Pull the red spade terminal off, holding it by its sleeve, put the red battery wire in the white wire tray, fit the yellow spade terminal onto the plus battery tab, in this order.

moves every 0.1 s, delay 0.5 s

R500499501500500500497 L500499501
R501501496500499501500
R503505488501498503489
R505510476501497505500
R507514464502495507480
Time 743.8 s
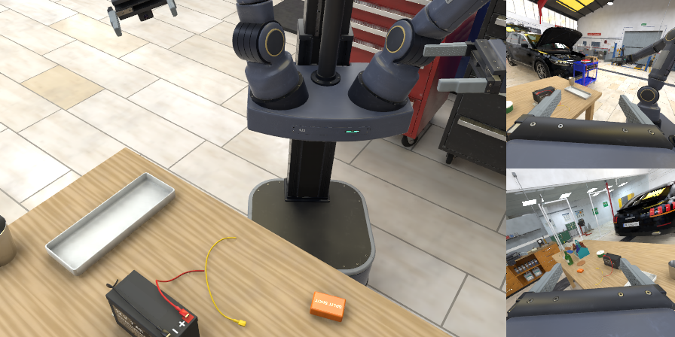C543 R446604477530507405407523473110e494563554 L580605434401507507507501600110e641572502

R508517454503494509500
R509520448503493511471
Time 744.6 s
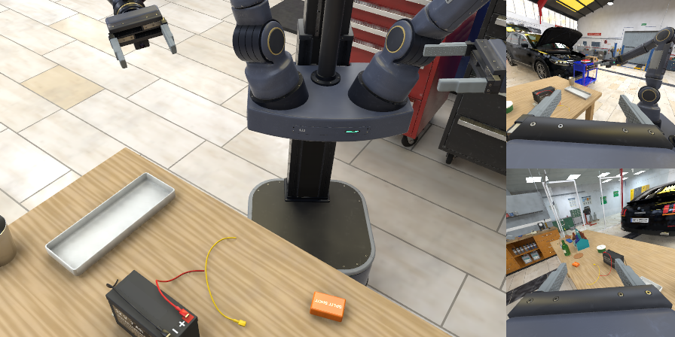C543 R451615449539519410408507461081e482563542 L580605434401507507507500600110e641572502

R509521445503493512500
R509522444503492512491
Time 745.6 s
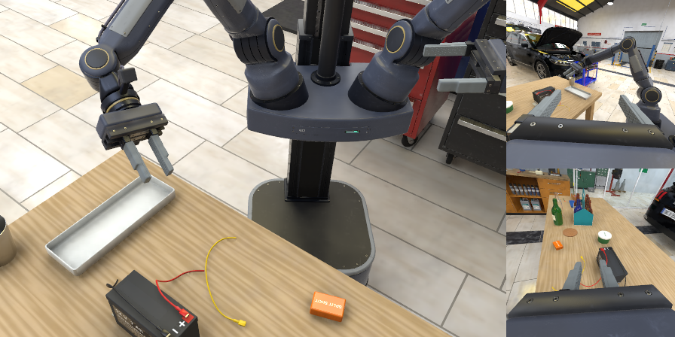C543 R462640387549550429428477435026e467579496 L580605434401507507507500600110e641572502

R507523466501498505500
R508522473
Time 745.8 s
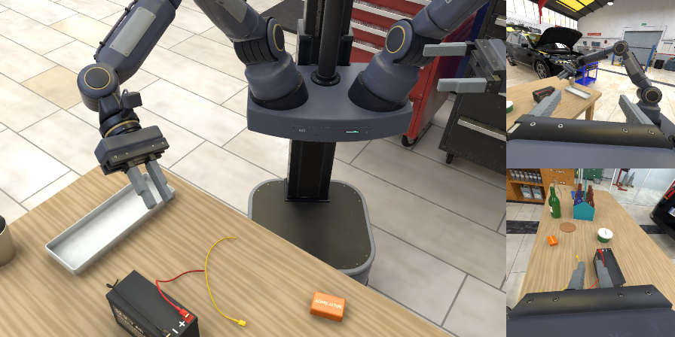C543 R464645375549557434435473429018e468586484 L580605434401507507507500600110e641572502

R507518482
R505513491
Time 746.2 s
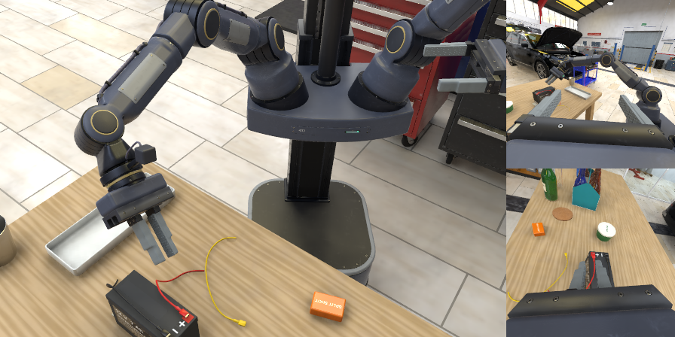C543 R468656358546564438443468424018e472605467 L580605433401507507507500600110e641572503

hold
hold
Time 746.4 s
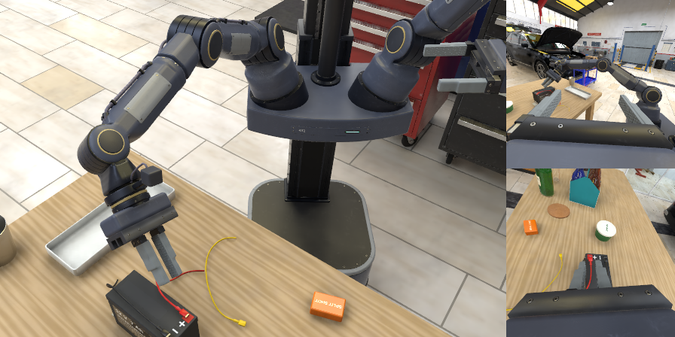C543 R469659355546564438443468424018e473611463 L580605433401507507507500600110e641572503

hold
hold
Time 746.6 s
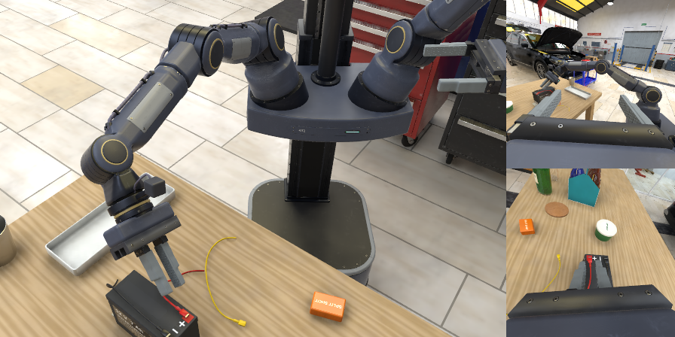C543 R470661354546564438443468425018e473612462 L580605434401507507507500600110e641572503

R500499502
R500498503
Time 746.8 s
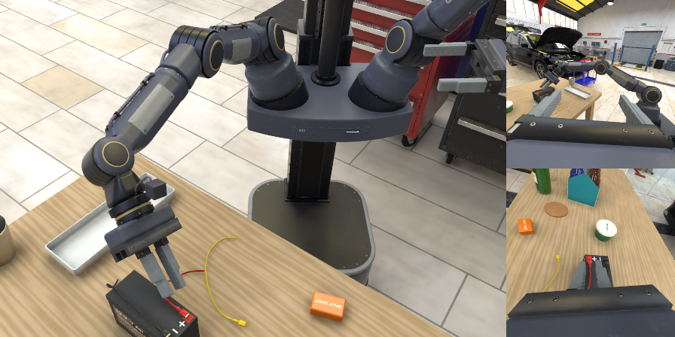C543 R469661354546564438442468425018e473613462 L580605434401507507507500600110e641572503

hold
hold
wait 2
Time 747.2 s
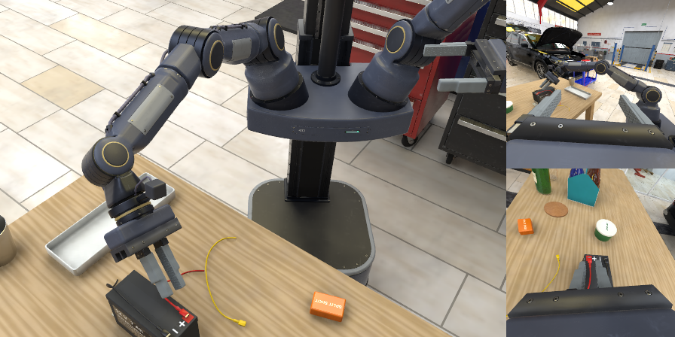C543 R469661354546564438442468425018e473613462 L580605434401507507507500600110e641572503

hold
hold
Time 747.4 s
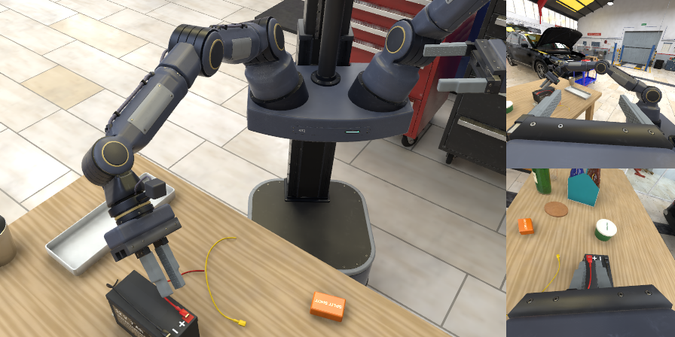C543 R469661354546564438442468425018e473612463 L580605434401507507507500600110e641572503

R505502497
R509506493
R511509491
R510509491501500499500
R509507493
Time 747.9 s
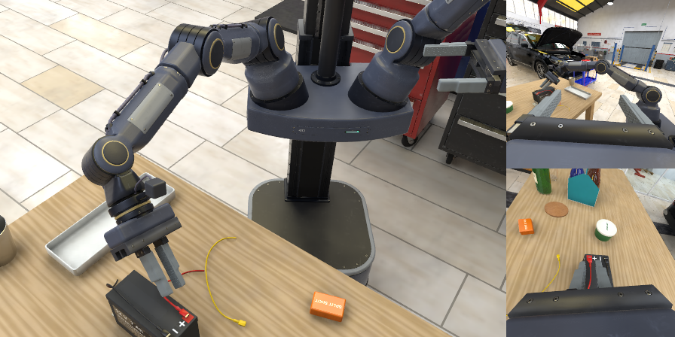C543 R469661354546564438442468425018e473612463 L580605434401507507507500600110e641572503

R506506495
R503504497
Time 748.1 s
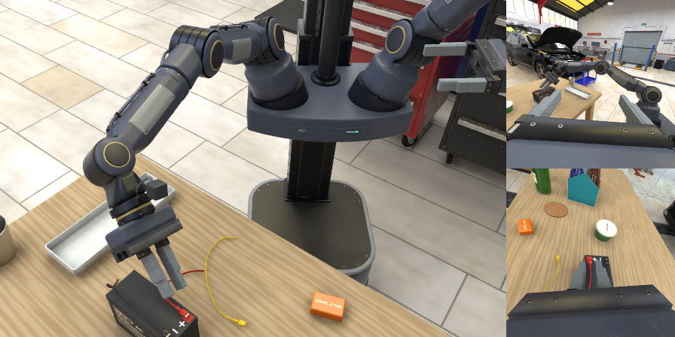C543 R472663352546564438443468425018e474614461 L580605434401507507507500600110e641572503

R501505498
hold
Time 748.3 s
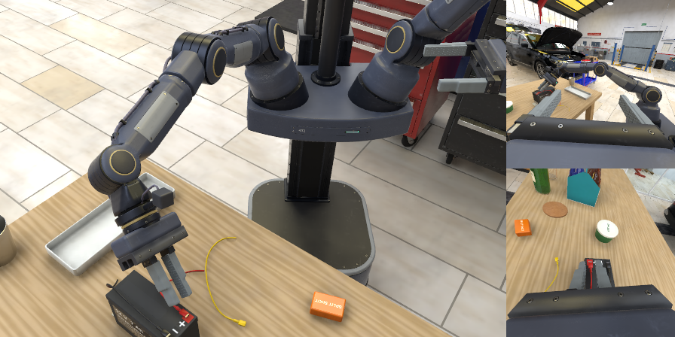C543 R474664350547564439442469424018e475618459 L580605434401507507507500600110e641572503

hold
hold
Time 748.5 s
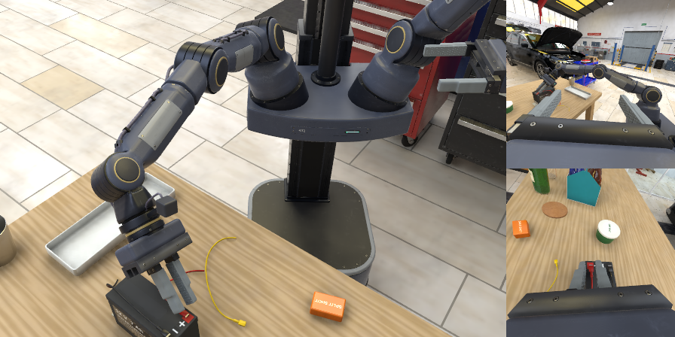C543 R475666349547564439442469424018e475621458 L580605434401507507507500600110e641572503

R501499502
R501499502499500500482
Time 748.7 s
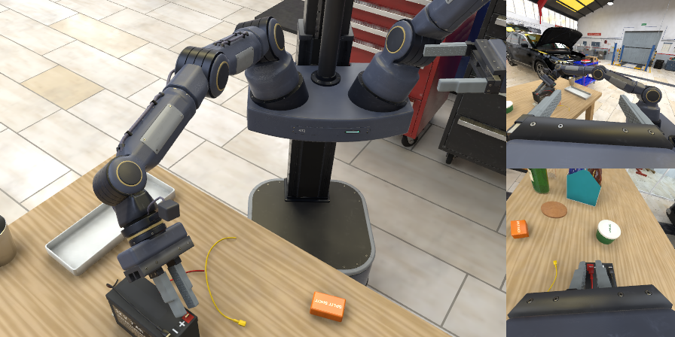C543 R475667348547564439442469424018e475623458 L580605434401507507507500600110e641572503

hold
R500499501500500500500
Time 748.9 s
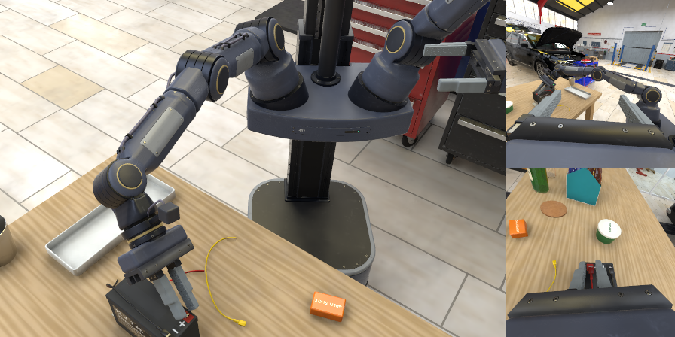C543 R475667348547564439442469424018e475623457 L580605434401507507507500600110e641572503

hold
R500500502
hold
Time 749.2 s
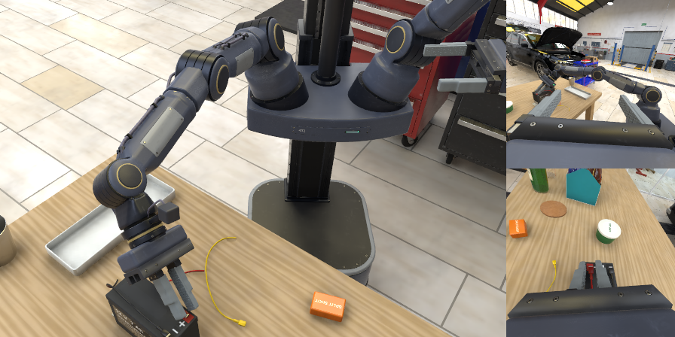C543 R475667348547564438442469424018e475623458 L580605434401507507507500600110e641572503

hold
hold
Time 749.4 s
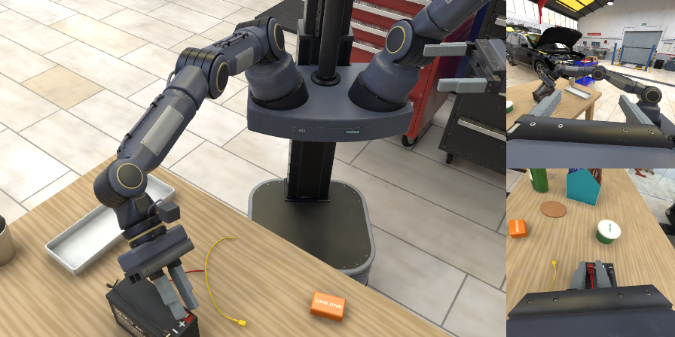C543 R475667348547563438442469424014e475623458 L580605434401507507507500600110e641572503

R498499503
R495499504501501501500
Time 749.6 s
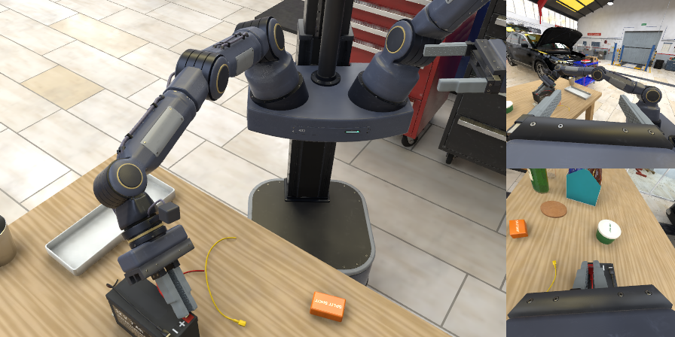C543 R475667348547564439442469424009e475623457 L580605434401507507507500600110e641572503

R491498506
R487498508502501501500
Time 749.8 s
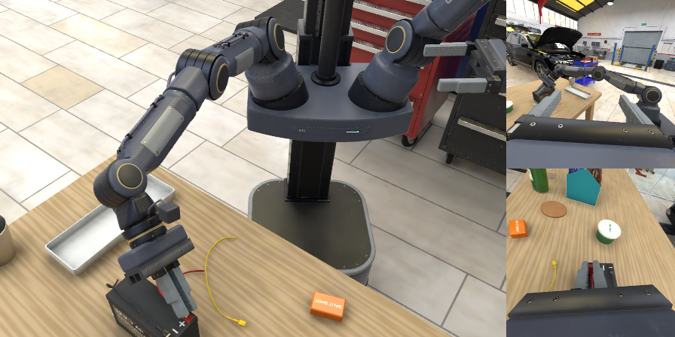C543 R475667348547563438442469424009e475623458 L580605434401507507507500600110e641572503

R485498509
R484499509
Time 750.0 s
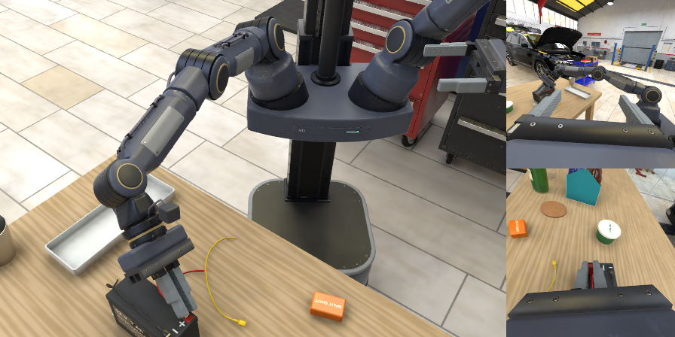C543 R475667348547563438442469424009e475623458 L580605433401507507507500600110e641572503

R486499508
R486499508
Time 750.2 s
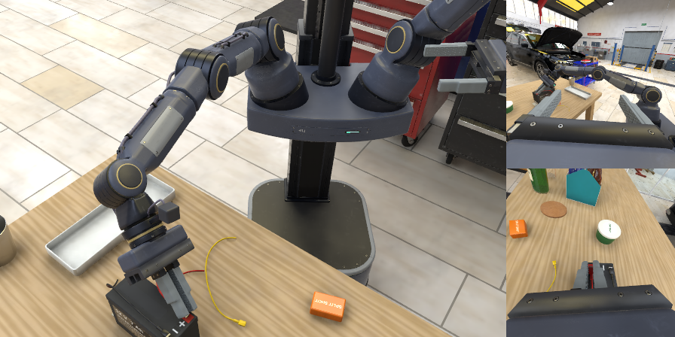C543 R475667348547564439442469424009e475623458 L580605433401507507507500600110e641572503

hold
hold
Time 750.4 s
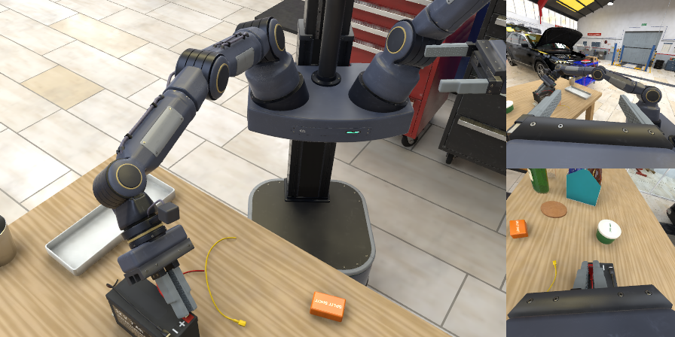C543 R475667348547564439442471424009e475623458 L581605433400507507507500600110e641572503

L501500500
hold
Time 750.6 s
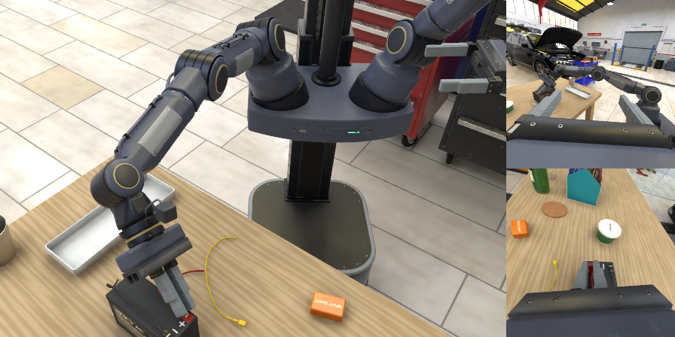C543 R474667349548563439442471424009e474623458 L581605433401507507507500600110e641572503

R503499500
hold
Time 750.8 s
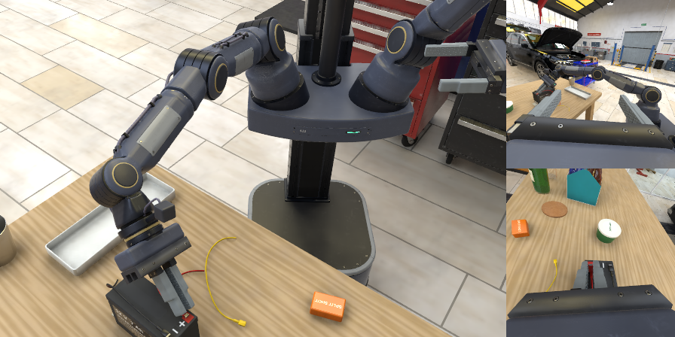C543 R470667351546565439441470425009e473622459 L580605434401507508508501600110e641572503

R500499502
R499498503
